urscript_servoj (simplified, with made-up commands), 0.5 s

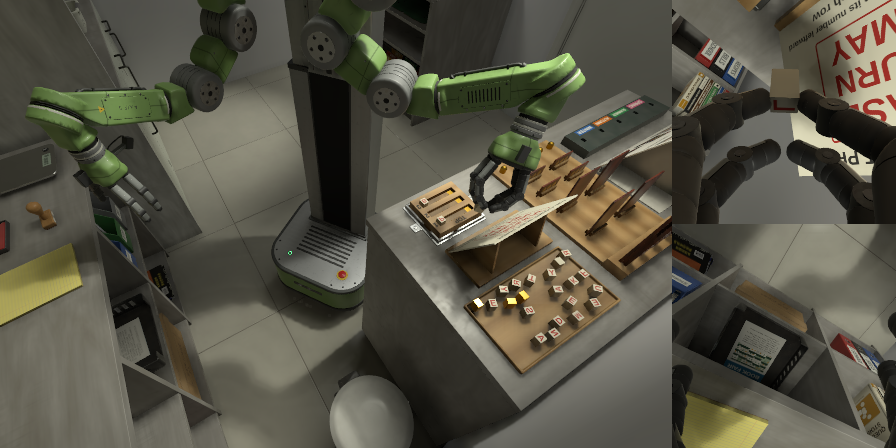R joints 7 -3 50 71 110 160 12, 503 -251 120, 0 0 -100, 0 100 0, 126, tips 18 -74 147, 18 74 147, -18 74 147, -18 -74 147. L joints 95 -37 82 66 104 -156 -89, 192 511 162, 55 -10 -83, -17 96 -23, 14, tips 18 15 147, 18 -15 147, -18 -9 145, -18 10 144. Torso joints 737. Base. Camera 750 458 736, -52 -30 -80, -45 89 -4
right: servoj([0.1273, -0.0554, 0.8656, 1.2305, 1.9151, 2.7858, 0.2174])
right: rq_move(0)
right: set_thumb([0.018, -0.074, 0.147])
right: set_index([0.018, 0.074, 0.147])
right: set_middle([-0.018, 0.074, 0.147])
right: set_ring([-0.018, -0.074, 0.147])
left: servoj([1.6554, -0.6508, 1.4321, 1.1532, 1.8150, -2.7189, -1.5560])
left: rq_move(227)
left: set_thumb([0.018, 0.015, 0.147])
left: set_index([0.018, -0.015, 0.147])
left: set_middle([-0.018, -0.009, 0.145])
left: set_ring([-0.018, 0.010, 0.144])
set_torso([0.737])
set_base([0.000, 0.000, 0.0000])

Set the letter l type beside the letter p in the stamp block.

right: servoj([0.1273, -0.0668, 0.9065, 1.2092, 1.8891, 2.8154, 0.1908])
left: servoj([1.6386, -0.8660, 1.3718, 1.3188, 1.6253, -2.6693, -2.4214])
left: rq_move(254)
left: set_thumb([0.018, 0.003, 0.142])
left: set_index([0.018, 0.001, 0.140])
left: set_middle([-0.018, 0.000, 0.141])
left: set_ring([-0.018, 0.000, 0.141])
set_torso([0.730])
